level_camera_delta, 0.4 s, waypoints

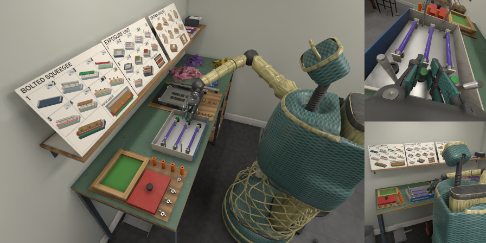R 58 868 994, -28 58 -76, -94 1 34, 20. Camera 937, 1 68 74, 100 -2 0

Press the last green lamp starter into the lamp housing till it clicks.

R500500500502500500510
